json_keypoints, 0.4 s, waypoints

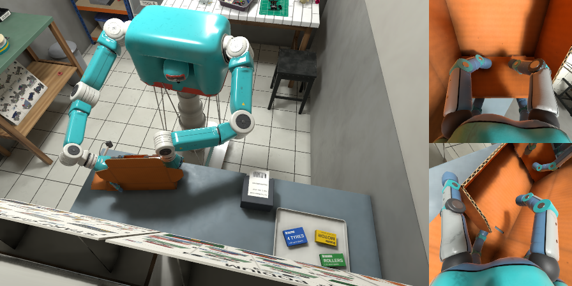R 562 -82 820, -18 74 -65, 95 29 7, 126, tips 0 -81 120, 40 0 123, 0 84 118, -36 0 123. L 501 108 817, -2 -1 -100, -46 -89 2, 45, tips 0 26 122, 28 0 122, 0 -33 122, -32 0 122. Base. Camera 903 414 1747, -52 -16 -84, -26 96 -2
{"right": {"points": [583.7, -170.6, 898.0, 492.0, -103.3, 815.5, 631.3, -60.3, 825.2], "thumb": [0.0, -81.1, 120.0], "index": [39.8, 0.0, 123.3], "middle": [0.0, 83.5, 117.7], "ring": [-36.3, 0.0, 123.2]}, "left": {"points": [503.1, 110.0, 937.0, 486.3, 79.7, 817.6, 516.2, 137.1, 816.4], "thumb": [0.0, 25.6, 122.3], "index": [27.8, 0.0, 121.7], "middle": [0.0, -32.5, 121.8], "ring": [-31.8, 0.0, 122.2]}, "base": [0.0, 0.0, 0.000]}

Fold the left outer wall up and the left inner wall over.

{"right": {"points": [583.8, -171.2, 888.1, 491.5, -103.0, 807.0, 631.1, -60.8, 815.3], "thumb": [1.0, -74.9, 123.4], "index": [39.5, 0.0, 123.3], "middle": [-1.0, 78.9, 120.0], "ring": [-55.3, 0.0, 123.2]}, "left": {"points": [503.4, 114.5, 933.4, 489.7, 91.4, 813.9, 512.4, 134.8, 813.0], "thumb": [0.0, 18.2, 120.6], "index": [16.9, 0.0, 119.4], "middle": [0.0, -22.5, 120.0], "ring": [-21.7, 0.0, 119.7]}, "base": [0.3, 0.0, 0.000]}
